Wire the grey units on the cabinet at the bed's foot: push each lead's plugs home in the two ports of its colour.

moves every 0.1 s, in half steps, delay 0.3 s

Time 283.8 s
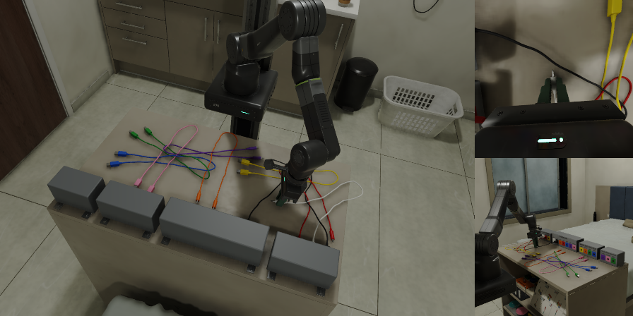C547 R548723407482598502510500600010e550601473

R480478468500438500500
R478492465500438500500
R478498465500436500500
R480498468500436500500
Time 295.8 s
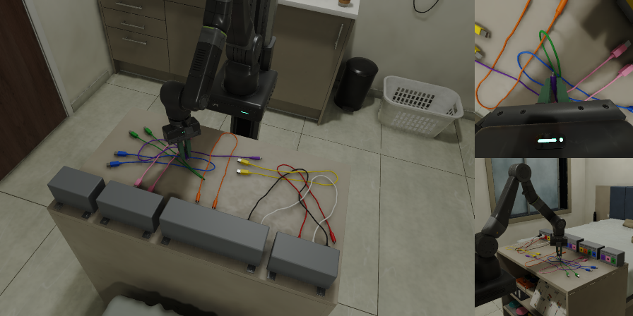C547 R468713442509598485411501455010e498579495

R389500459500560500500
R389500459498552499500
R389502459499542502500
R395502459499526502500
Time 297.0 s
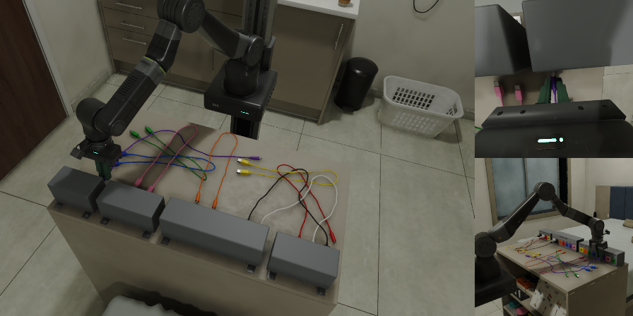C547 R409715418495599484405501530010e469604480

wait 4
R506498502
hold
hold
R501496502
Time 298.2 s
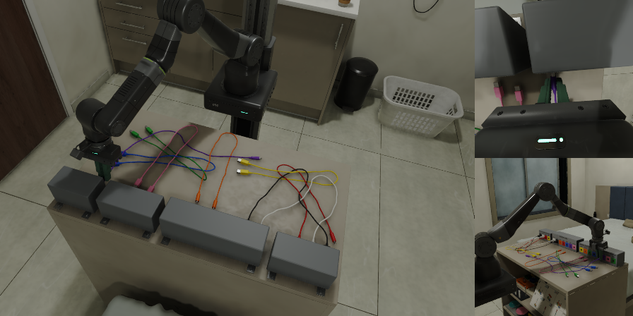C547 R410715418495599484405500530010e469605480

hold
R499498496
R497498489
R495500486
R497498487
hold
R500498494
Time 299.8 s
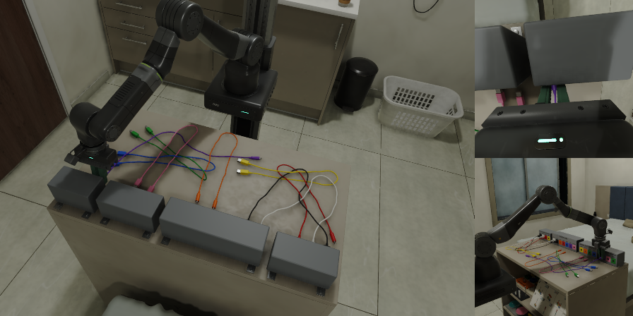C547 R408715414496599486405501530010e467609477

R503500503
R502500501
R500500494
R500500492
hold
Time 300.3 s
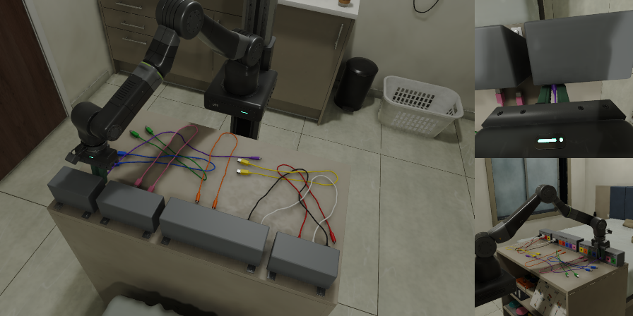C547 R408715414495599484405500530010e468608478

R500500492
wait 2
R501500496498500501512
R502500499
R502500501
hold
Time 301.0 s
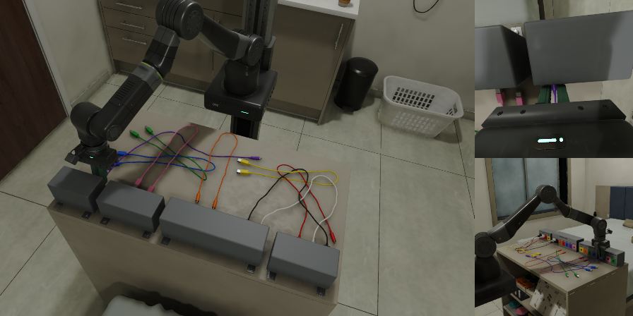C547 R408715414496599485405500530010e468608477

hold
hold
hold
hold
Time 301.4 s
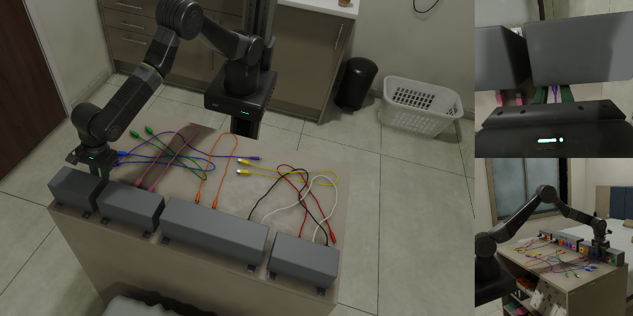C547 R408716414495599484405500530022e468608478

R508478510
R517460519
R539460517500498500500
R562474507500496500504
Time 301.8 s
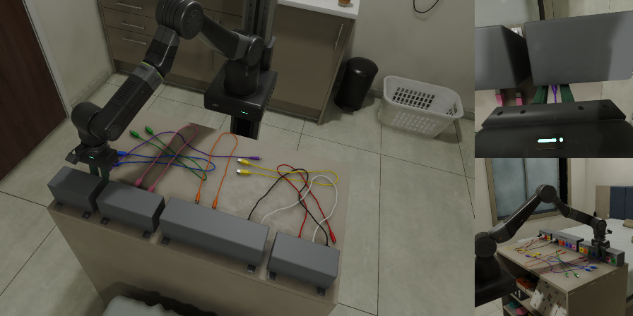C547 R408715414495599484405500530022e468608478

R588488497500494500500
R604496491500492500500
R611498487500490500500
R611498487500490500500
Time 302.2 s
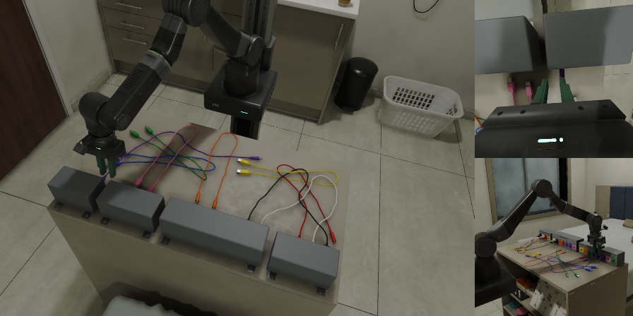C547 R416708417495598483404500529022e474599482

R611498489500490500500
R611498489500488500500
R611498489500488500500
R611498489500490500500
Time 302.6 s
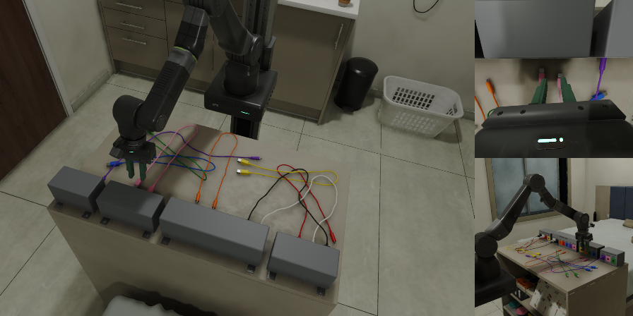C547 R440708414496598483402500522026e486592482

R606502490501492498500
R596506491501494498500
R574510493500494500500
R554510498
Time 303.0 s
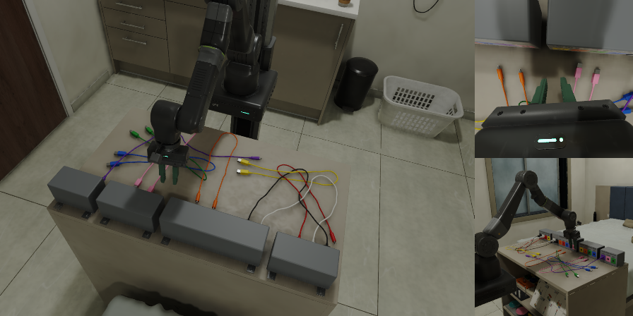C547 R464708411497598483401499514026e500588482

R533506501
R516504500
hold
hold
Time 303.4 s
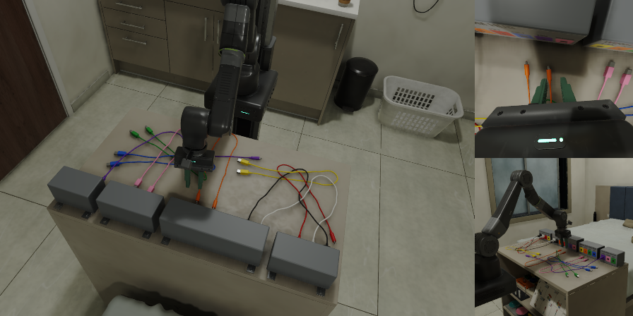C547 R482710409498599483400499510026e508587481

hold
R501498502
hold
hold
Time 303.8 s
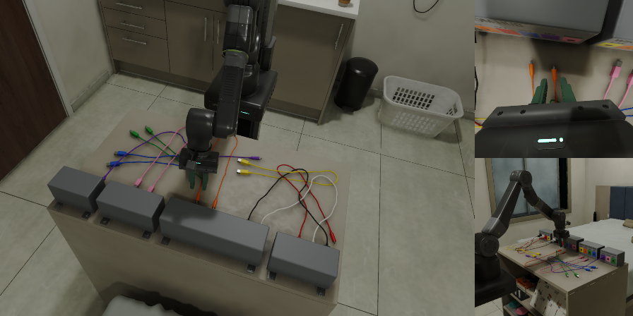C547 R484711409498599483400500510026e509587481

hold
hold
hold
R498498501
hold
R497500503
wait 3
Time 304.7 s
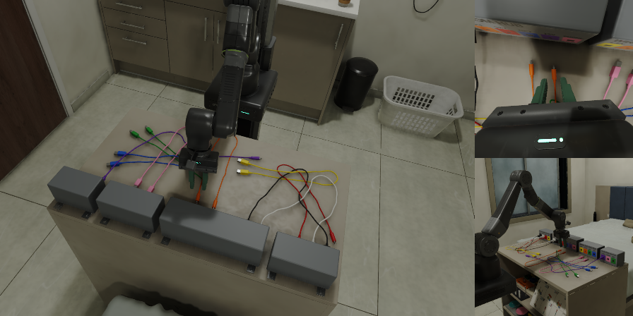C547 R484710409498599483400500510026e509587481

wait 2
R501518498
R502536494
R500538494
R499530496
R501524498498500499500
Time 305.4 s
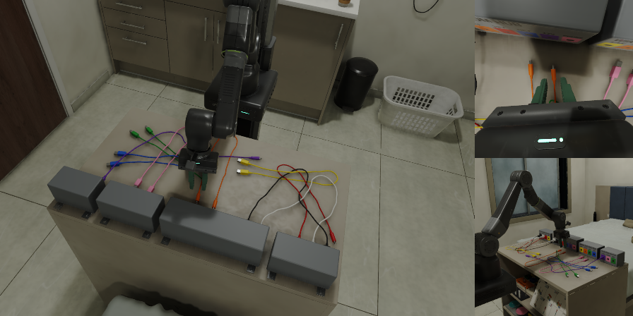C547 R483712409498599483400500510026e509588480

R500520500
R500514500
R501510498
R500506500
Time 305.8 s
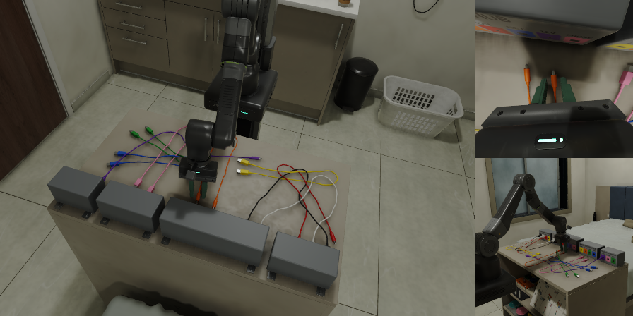C547 R483720408498598483400500510026e508593475

hold
hold
R499498502500500500474
hold
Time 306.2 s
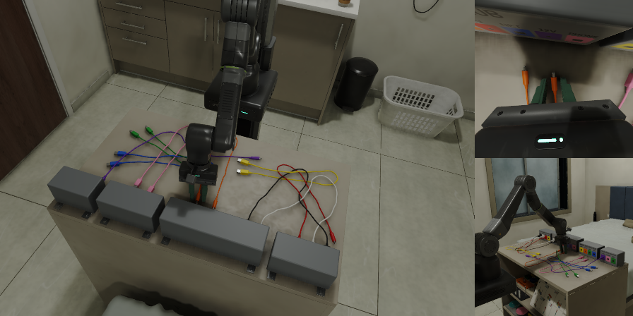C547 R483723407498598483400500510026e508595473

hold
hold
hold
hold
hold
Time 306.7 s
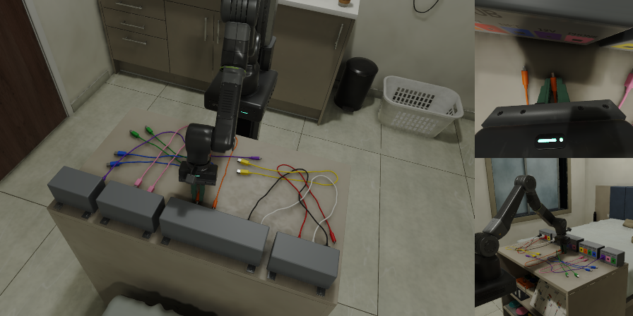C547 R483723407498598483400500510011e508595473

hold
R502474501
R509450496500502500500
R527448485500508500500
R549460472500512500500
R572480458500516500500
R585496447500520500500
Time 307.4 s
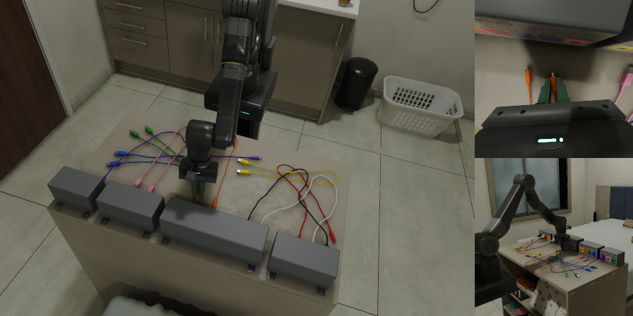C547 R484717407498598483401500510010e509592476

R586506445500518500500
R576506448498514499500
R555506459498508499500
R532508467499504498500
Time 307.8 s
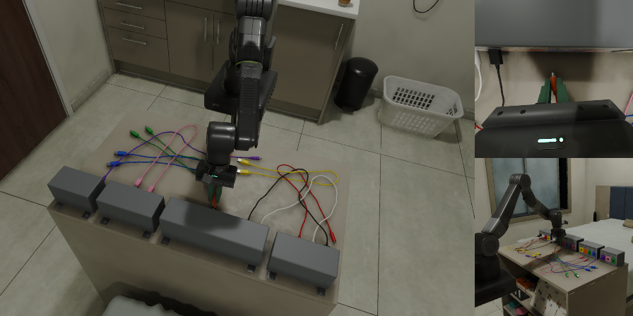C547 R499712397496599483403500523010e518593474

R516508480
R505502491
R501500498
hold
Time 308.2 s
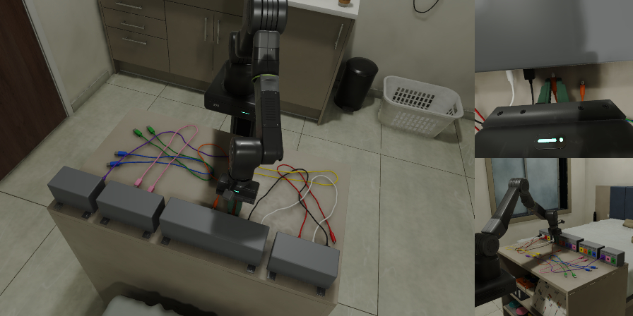C547 R512715387495598483405500530010e525599469

hold
hold
hold
R497496495499500502500
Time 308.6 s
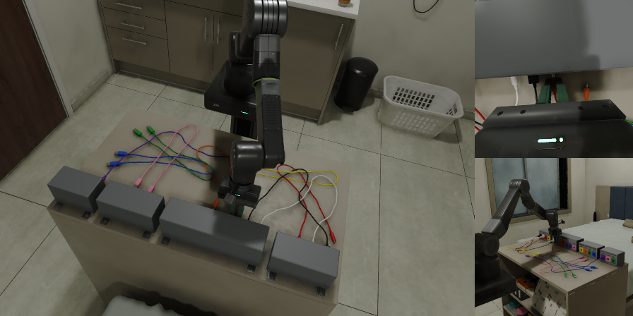C547 R513715386495598483405501530010e525600468

R495496488
R493498488
R492498490
hold
R499498498
hold
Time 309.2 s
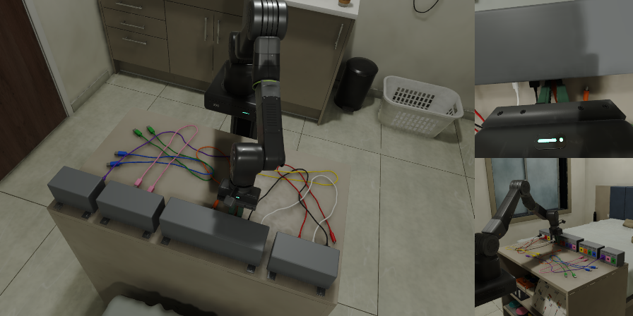C547 R512715384494598483405500530010e525601467

hold
R495498486
R492498475
R492498477
hold
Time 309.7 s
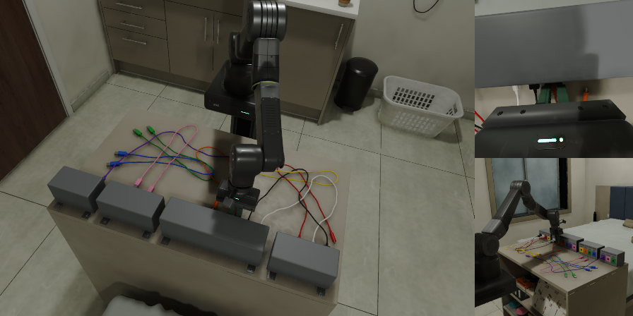C547 R511715383495598484405500530010e525602466

R496498484496500501500
R495498486
R499498496
R501498504
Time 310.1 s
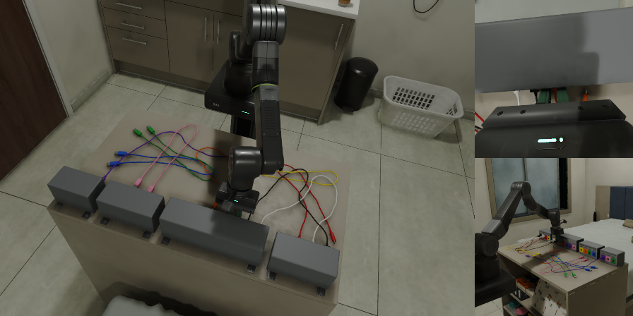C547 R511715382495599485405499530010e525604465

R499498502
R497498495
hold
R498498493
hold
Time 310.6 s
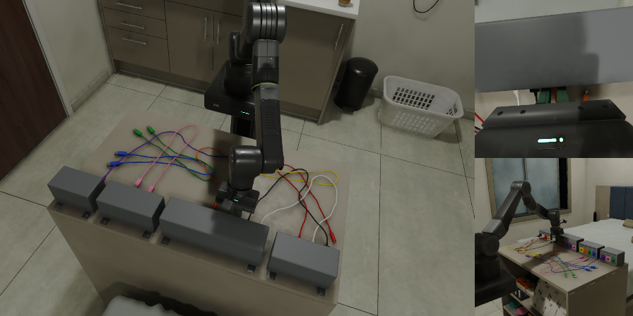C547 R511715382494598484405500530010e525603466

hold
R499498498498500499512
R499498502
hold
hold
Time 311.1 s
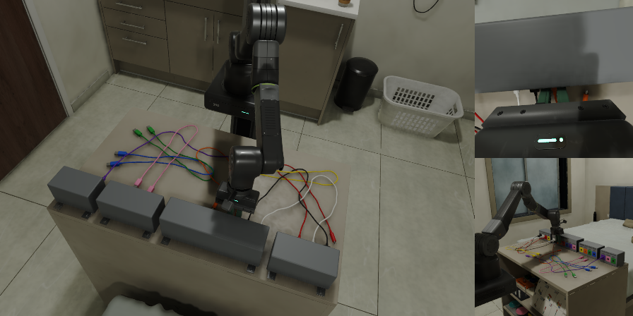C547 R511715382495599484405500530010e525604465

hold
hold
hold
hold
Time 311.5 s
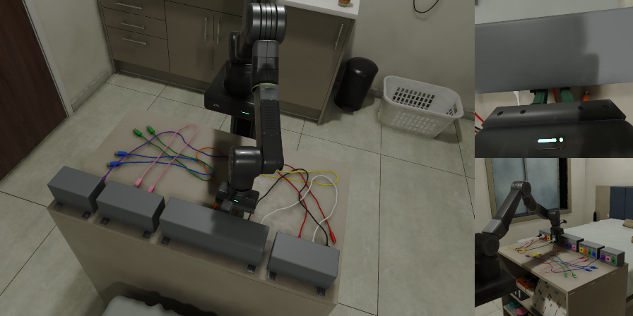C547 R511715381495599484405500530022e525603465

R502476517
R497456534500504500500
R475460553500514500500
R448478567500524500507
R429490578500536500500
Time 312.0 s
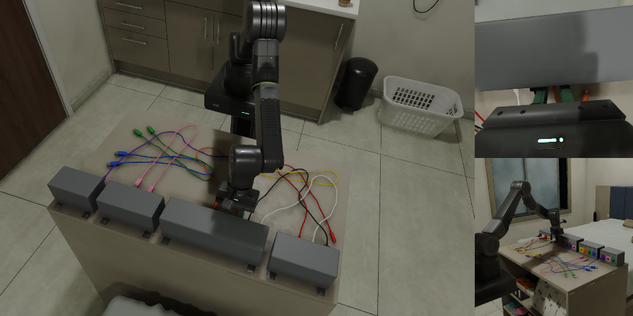C547 R511713383495599484405500530022e525601467

R420496586500544500500
R415500591500552500500
R415500591500556500500
R415498589502560501500
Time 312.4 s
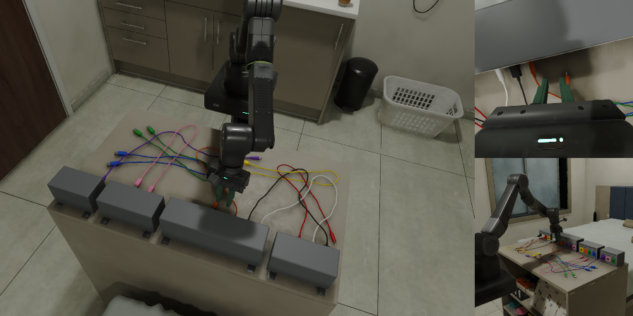C547 R501708396492598484412500547024e520591476

R415498589502564501500
R415498589500566500500
R415498591500566500500
R417500591502566501500
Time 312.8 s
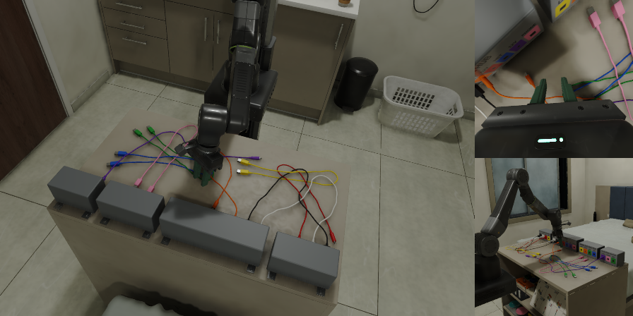C547 R482708416486598489439500579029e512584484

R417500589501566502500
R415498589501564502500
R415498589500562500500
R417498589500560500500
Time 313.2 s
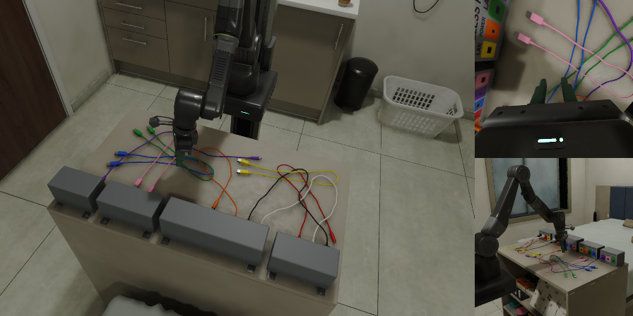C547 R463708436483599497486500599029e503581491

R417498589500556500500
R420502586500548500500
R424506581501540502500
R438508568501530502500
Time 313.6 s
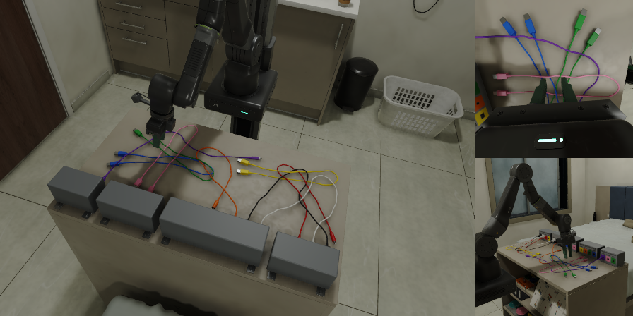C547 R445708456484599506534500594029e493579497

R457510552502520501500
R474508532500512500500
R488504515
R496500505
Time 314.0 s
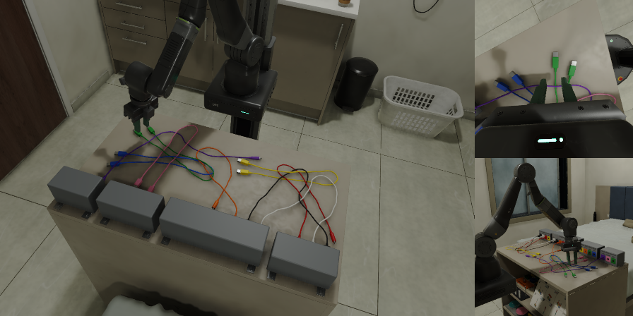C547 R428709473487599510562500579029e482580502

R501500502501500502500
R502498501
R502498501500500500500
R502498501
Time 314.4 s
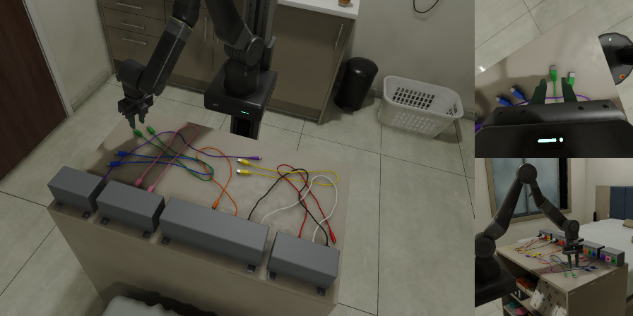C547 R424710478487599511566500575029e479580503

hold
hold
hold
hold
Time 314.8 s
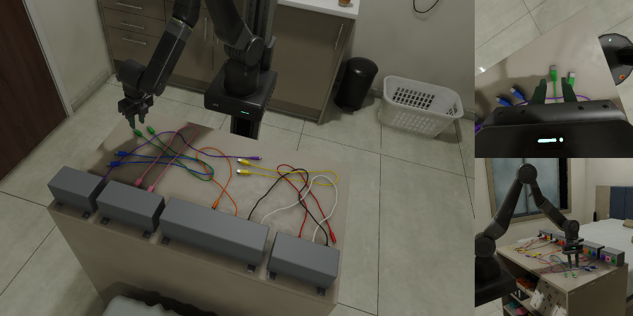C547 R424710477487598512566500575029e479580503

R504498501
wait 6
R502518501
R500538500
R499540502500502500500
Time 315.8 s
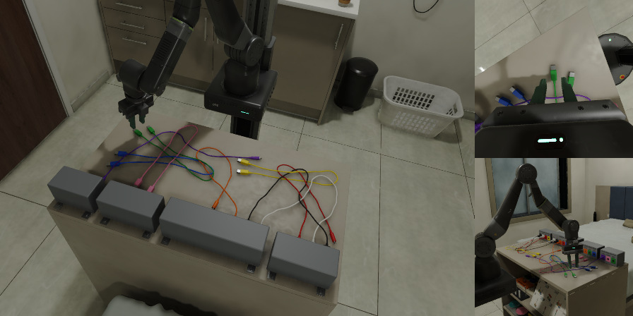C547 R424710477487598512566500575029e479580503

R497530503
R498524506
R499520504
R501514504
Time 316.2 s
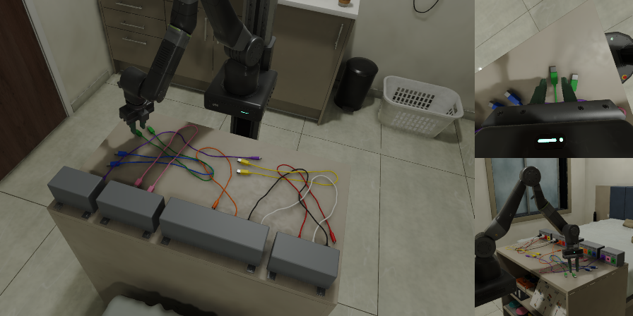C547 R424718477487598512567500574029e476584500

R499510502
hold
hold
R501498502500500500471
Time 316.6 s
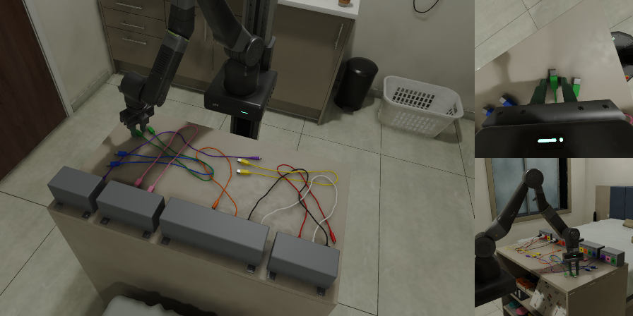C547 R423722478487598512567500574029e473587497

hold
hold
hold
hold
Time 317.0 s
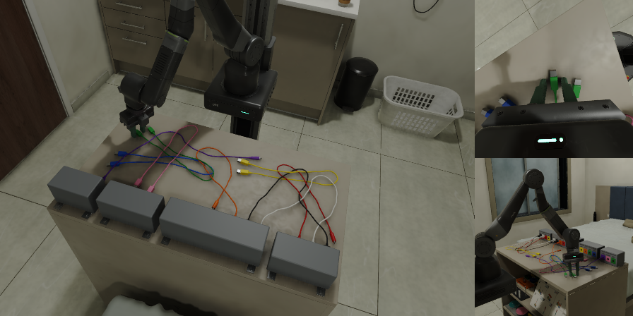C547 R423722478487598512567500574028e473587497

hold
R504472501500494500500
R502446499500484500500
R493434488500468500500
R483438472500454500500
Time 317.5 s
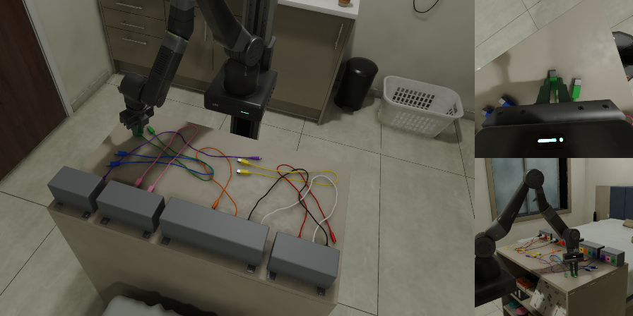C547 R423722478487598512566500575014e473587497

R473460455500444500500
R467482445500438500500
R466496443500438500500
R465498445499438502500
